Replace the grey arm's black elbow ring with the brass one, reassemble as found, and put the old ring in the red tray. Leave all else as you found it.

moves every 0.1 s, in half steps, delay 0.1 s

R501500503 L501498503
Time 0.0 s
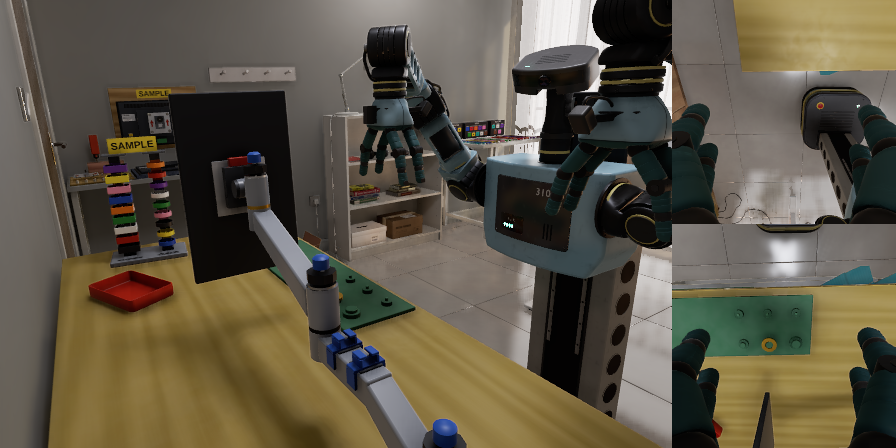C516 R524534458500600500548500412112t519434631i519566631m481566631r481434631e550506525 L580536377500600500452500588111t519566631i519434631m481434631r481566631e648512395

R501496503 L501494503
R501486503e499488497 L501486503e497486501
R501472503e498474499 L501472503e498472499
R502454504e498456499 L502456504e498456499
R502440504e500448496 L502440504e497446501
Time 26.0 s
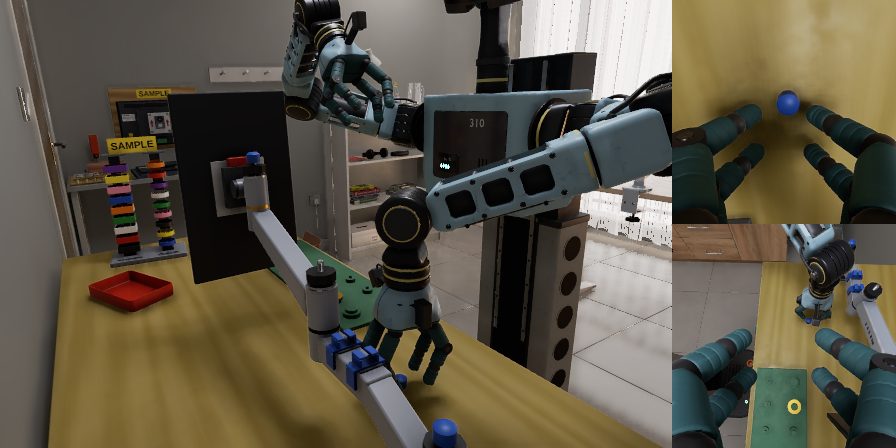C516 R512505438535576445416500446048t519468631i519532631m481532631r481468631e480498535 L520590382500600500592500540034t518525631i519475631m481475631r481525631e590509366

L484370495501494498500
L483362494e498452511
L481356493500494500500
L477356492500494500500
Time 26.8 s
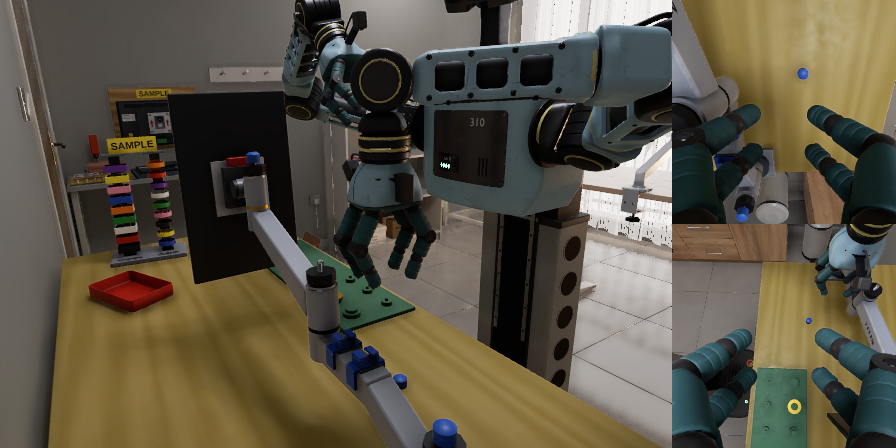C516 R512505438535576445416500446048t519468631i519532631m481532631r481468631e480498535 L512549379500600501589500546035t518526631i519474631m481474631r481526631e590496369

L410440469500494500500e407476546
L414466472500494500500
L431492478
L451512483499496502500
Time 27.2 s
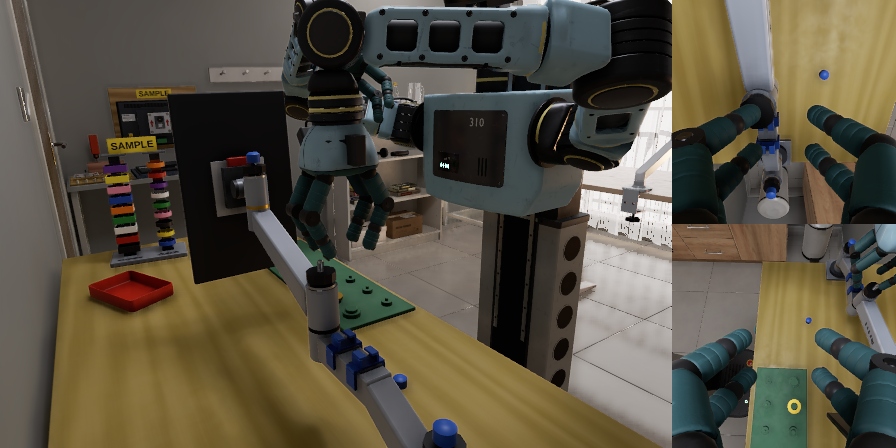C516 R512505438535576445416500446048t519468631i519532631m481532631r481468631e480498535 L499539374501600501587499549035t518526631i519474631m481474631r481526631e576492375

L472522492
L489524495
L497518498
hold
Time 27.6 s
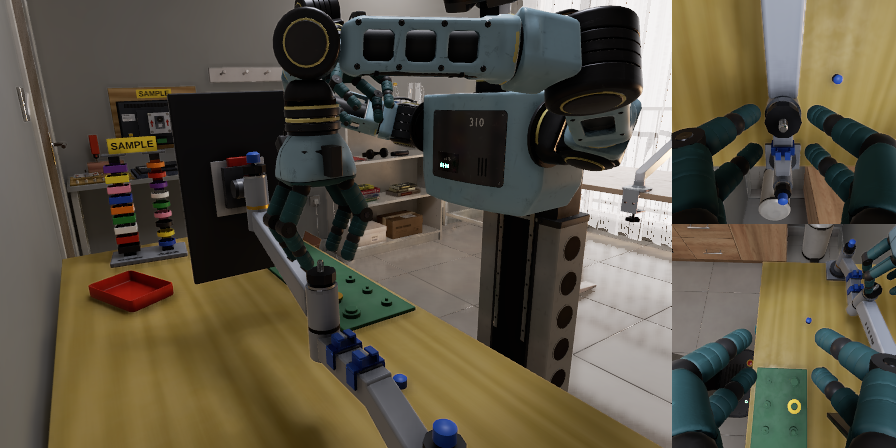C516 R512505438535576445416500446048t519468631i519532631m481532631r481468631e480498535 L494542372500600501587499550035t518526631i519474631m481474631r481526631e570494378

L502504501
hold
hold
L501506503497498501500
L501514503
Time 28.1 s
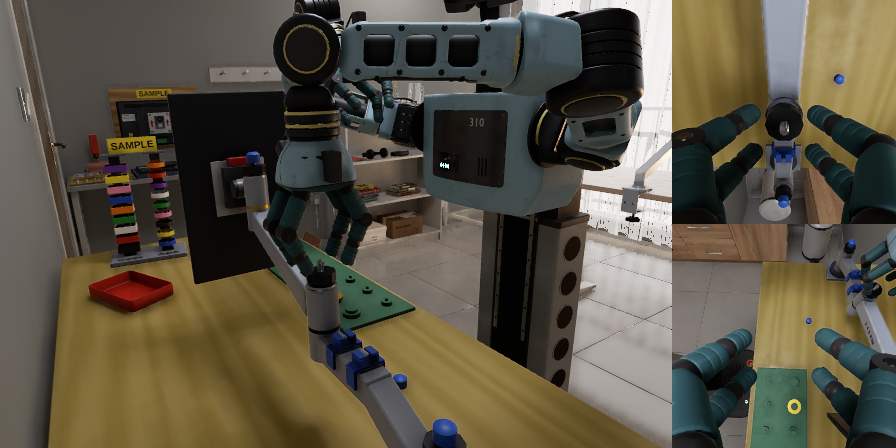C516 R512505438535576445416500446048t519468631i519532631m481532631r481468631e480498535 L494543372500600501587500550035t518526631i519474631m481474631r481526631e570494378

L501524503
L502528501
L502524501500498500500
L502516501
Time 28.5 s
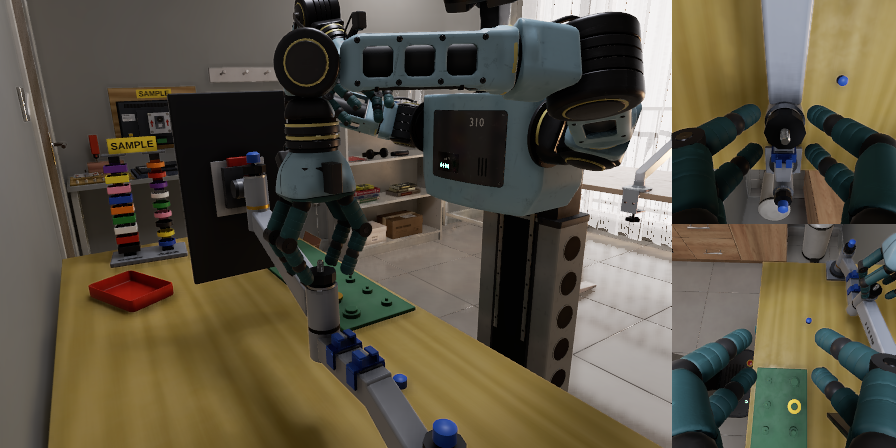C516 R512505438535576445416500446048t519468631i519532631m481532631r481468631e480498535 L494547372500600500586500551035t518526631i519474631m481474631r481526631e570495377

hold
L503504502
hold
Lt500495500i500506500m500506500r500494500
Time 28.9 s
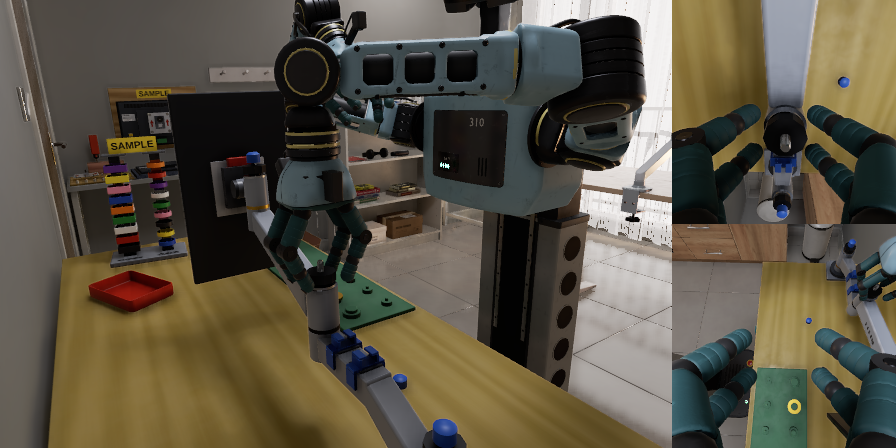C516 R512505438535576445416500446048t519468631i519532631m481532631r481468631e480498535 L494549372500600500586500552035t518526631i519474631m481474631r481526631e570496377

Lt500489500i500512500m500512500r500488500
Lt500489500i500512500m500512500r500488500
Lt500497500i500505499m500505499r500495499
Lt500489495i500518492m500518492r500482492
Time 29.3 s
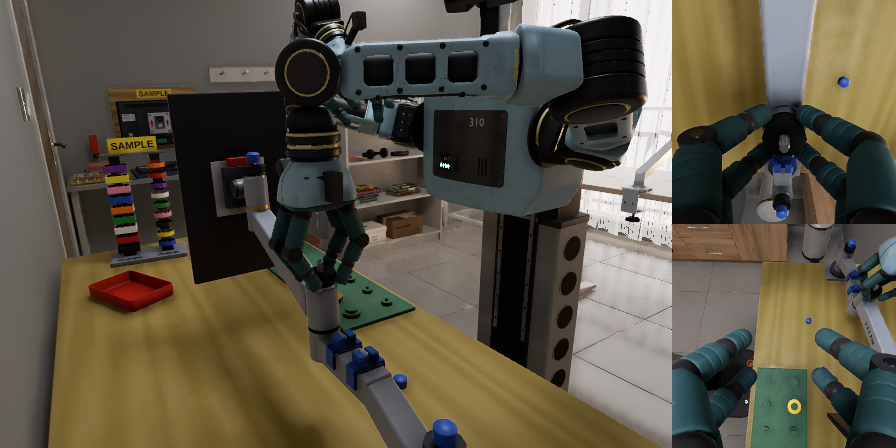C516 R512505438535576445416500446048t519468631i519532631m481532631r481468631e480498535 L494549372500600500586500552017t518517631i519484631m481483631r481517631e570496377

Lt500479489i500531482m500532482r500469482
L501498503500494500500t500473485i500539474m500539474r500461474
L501496503500458500500m500536474
L501494503499416502500t500475485i500537472m500537472r500462472
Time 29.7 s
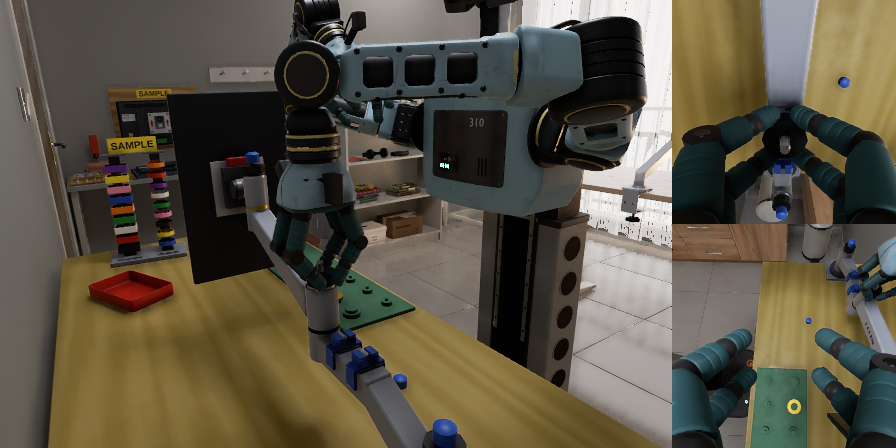C516 R512505437535576445416500446048t519468631i519532631m481532631r481468631e480498535 L494549372500600500585500553005t519512628i519490629m481490629r481512629e570496377

L501494503499382502500t500474485i500537471m500538471r500461471
L502494504499364502500m500537471e495486508
L502494504499358502500
L502494504501356503500t498477487i500536473m500536473r500463473
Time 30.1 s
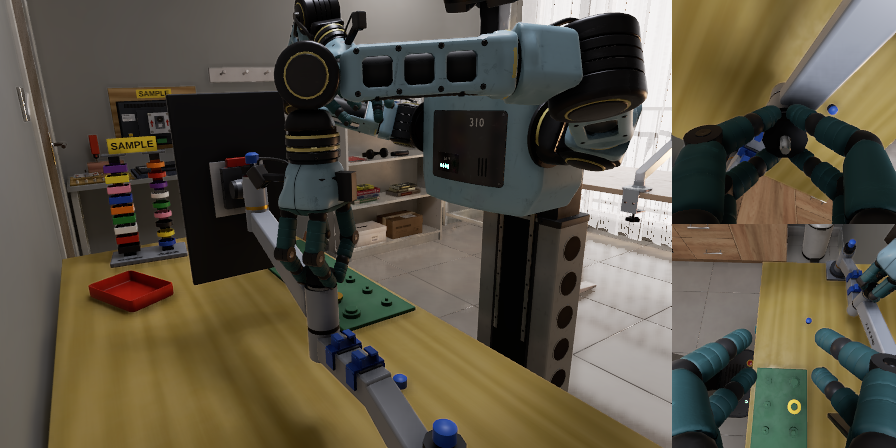C516 R512505437535576445416500446048t519468631i519532631m481532631r481468631e480498535 L494549372500600500540500592002t520509628i519490629m481491629r481511629e570495377

L502494504501356503500t498478487i500535474m500535474r500464474
L501494503501358503500t498479488i500534475m500534475r500464475e492486509
L501494503500358500500i500534476m500533476r500465476
L501494503500356500500t499482490i500531480m500531480r500468480
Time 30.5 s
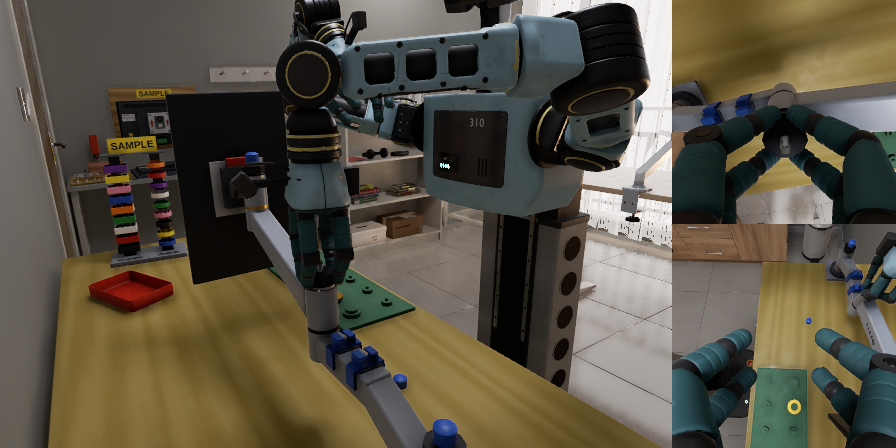C516 R512505437535576445416500446048t519468631i519532631m481532631r481468631e480498535 L494549372500600500464500593003t520509628i519490629m481490629r481511629e571493378

L502494504500356500500t499485492i500527484m500526484r500472483
L502494504499356502500t499487494i500523487m500523487r500475487
L502496504499356502500t499489495i500521489m500521489r500478489
L502496504499356502500t499490496i500519490m500519490r500480490
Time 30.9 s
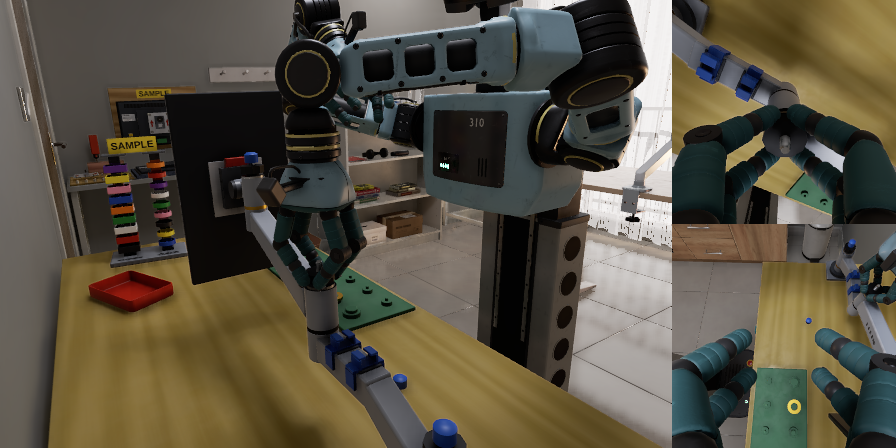C516 R512505437535576445416500446048t519468631i519532631m481532631r481468631e480498535 L494549372500600500409500542004t520510628i519489629m481490629r481512630e570491379

L501496503500356500500t499491497i500517492m500517492r500481492
L501496503500356500500t499492497i500515493m500515493r500483493
L501496503500356500500t499493497i500514494m500514494r500485493e494506501
L501498503499356502500t499494498i500512495m500512495r500487494
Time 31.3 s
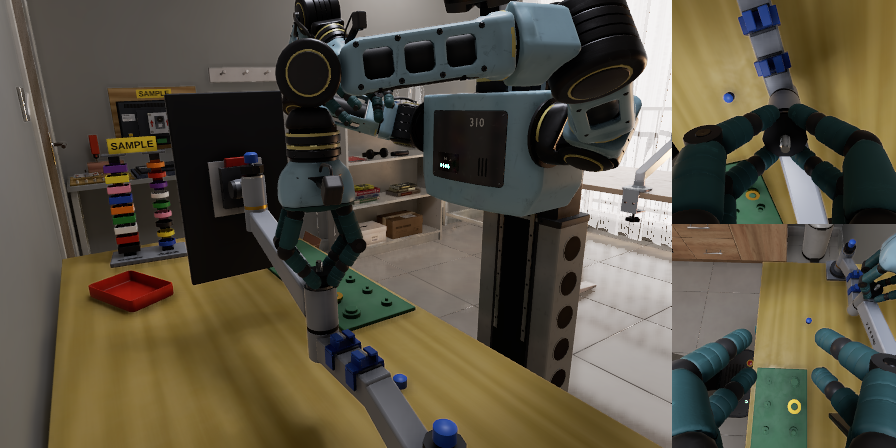C516 R512505438535576445416500446048t519468631i519532631m481532631r481468631e480498535 L494549372500600500406500466006t520511629i519489630m481489630r481513630e570489380

L501498503499356502500t499495499i500510496m500510496r500489496
L503498502499358502500t499496499i500509497m500508497r500490497e497506498
L503498502502358501500t499497499i500507497m500507497r500492497
L503498502502356501500t499498499i500505498m500505498r500493497
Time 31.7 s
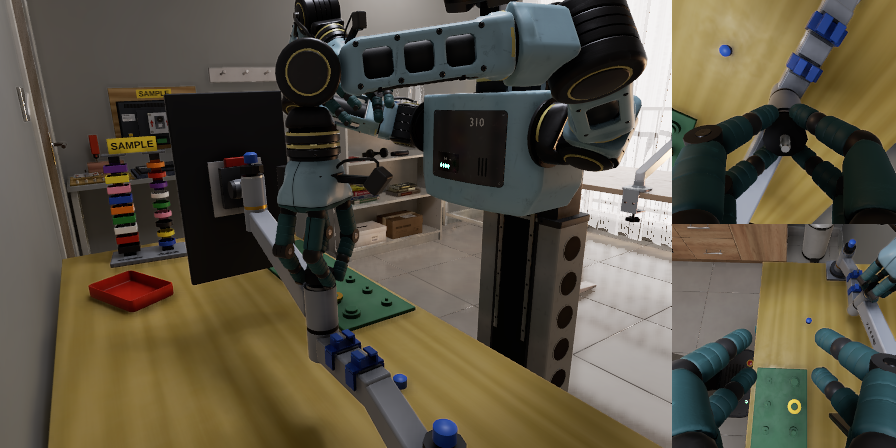C516 R512505438535576445416500446048t519468631i519532631m481532631r481468631e480498535 L493549372500600499457499410007t520512630i519488630m481488630r481514631e570489380

L503498502502356501500t499499500i500504499m500504499r500495498e496506500
L503498502500356500500t499499500i500503499m500503499r500496499
L502500501500356500500m500503499
L502500501500364500500t499499500i500502499m500502499r500496499
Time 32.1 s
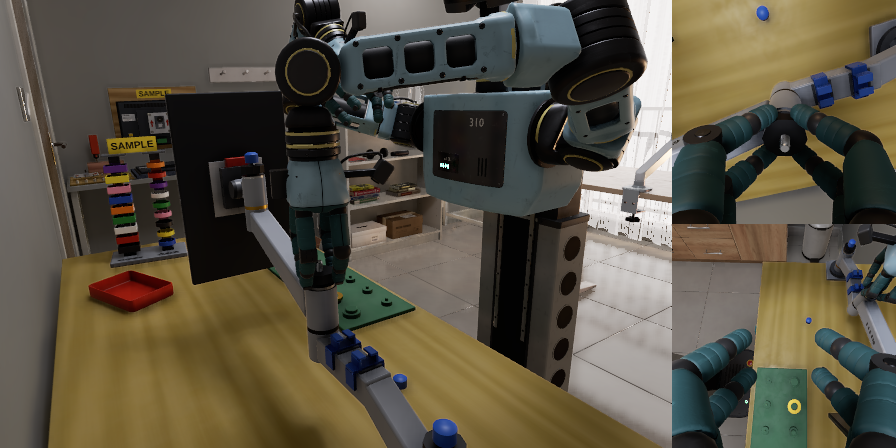C516 R512505438535576445416500446048t519468631i519532631m481532631r481468631e480498535 L493549372500600500532500405009t519512630i519487630m481487631r481514631e570490380

L502500501499400502500t499500500i500502500r500497499
L502500501499442502500i500501500m500501499r500498499
hold
Lm500501500
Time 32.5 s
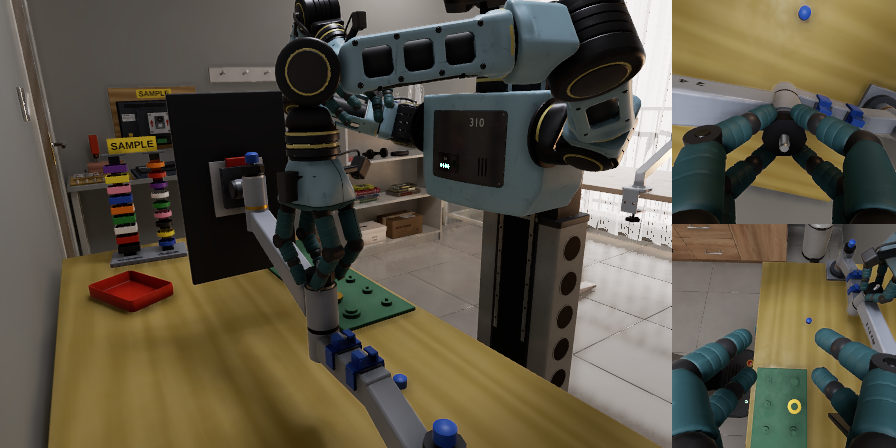C516 R512505438535576445416500446048t519468631i519532631m481532631r481468631e480498535 L493549372500600499575499434009t519513630i519487631m481486631r481514631e570489381

Lm500502500
Li500502499m500503499r500497499
hold
L503498502t499503501i500498500m500499500r500501500
L503498502500506500500t499510500i500491500m500492500r500508500
L503498502500520500500t500514500i500487500m500487500r500512500
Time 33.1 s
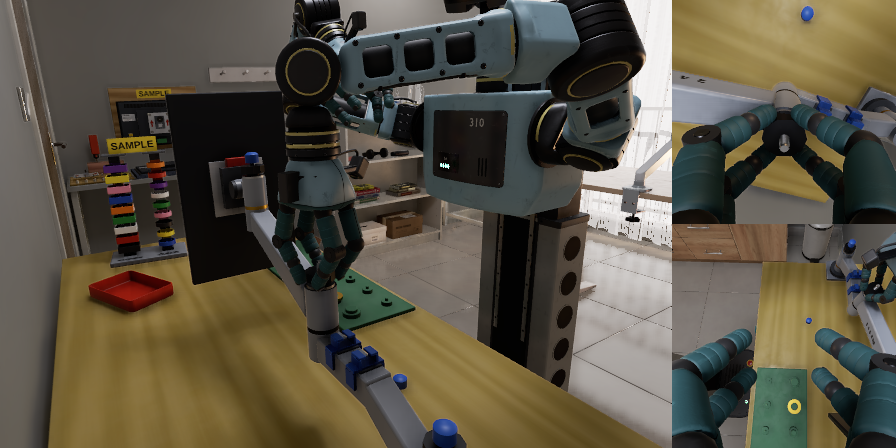C516 R512505438535576445416500446048t519468631i519532631m481532631r481468631e480498535 L493549372500600499576500435011t519513631i519486631m481486631r481515631e570489381

L502498501500542500500t500514501i500486501m500486501r500513501
L500496504500574500500t500507501i500487501m500486501
L501498503500606500500t500502500i500495500m500494500r500504500
L502498501500626500500i500499500m500499500r500501500
